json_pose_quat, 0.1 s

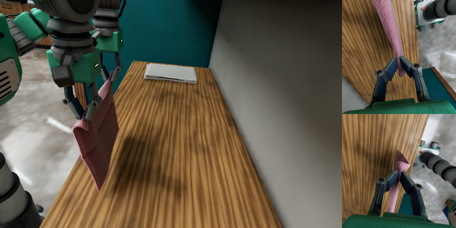R 410 -89 268, 0 0 -100, -100 3 0, 6. L 411 105 269, 0 0 -100, -100 2 0, 6. Base. Camera 573 -433 506, 4 84 -54, 100 1 10
{"right": {"position": [0.410, -0.089, 0.268], "rotation": [0.002, 0.698, -0.716, 0.001], "gripper": 0.006}, "left": {"position": [0.411, 0.105, 0.269], "rotation": [0.002, 0.698, -0.716, 0.001], "gripper": 0.006}, "base": [0.000, 0.000, 0.000]}

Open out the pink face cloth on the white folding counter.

{"right": {"gripper": 0.007}, "left": {"position": [0.411, 0.105, 0.268]}}
